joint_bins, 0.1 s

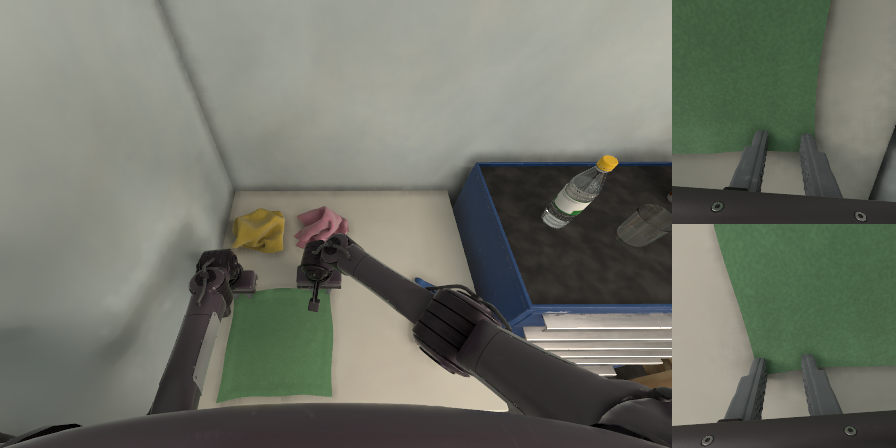R joints 36 -9 -54 32 -34 -52 80, 490 44 817, 9 0 -100, 0 100 0, 30. L joints 5 0 6 69 1 -69 -7, 477 260 817, 9 0 -100, 0 100 0, 28. Torso joints 943. Base. Head 0 54. Camera 129 2 1643, 58 0 -82, 0 -100 0

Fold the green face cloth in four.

129 126 128 125 128 128 127 63 128 128 128 127 128 128 128 64 128 128 128 128 128 128
